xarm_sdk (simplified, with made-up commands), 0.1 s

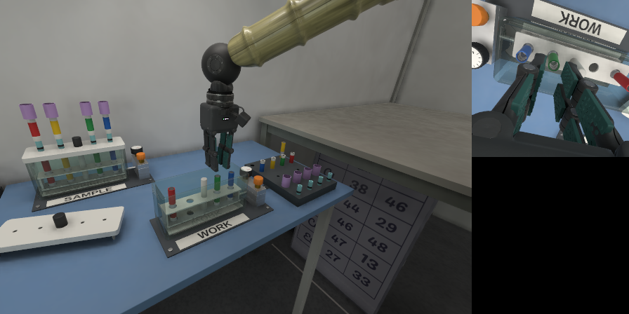R 710 -38 1009, 0 1 -100, -2 100 1, 22. Camera 272 218 1244, 74 -53 -40, -56 -83 6
arm.set_servo_cartesian([709.9, -38.4, 1008.7, 179.4, 0.1, -179.0])
arm.set_gripper_position(168)

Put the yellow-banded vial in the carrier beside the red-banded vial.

arm.set_servo_cartesian([721.4, -67.7, 1028.6, 179.5, 0.0, -179.1])
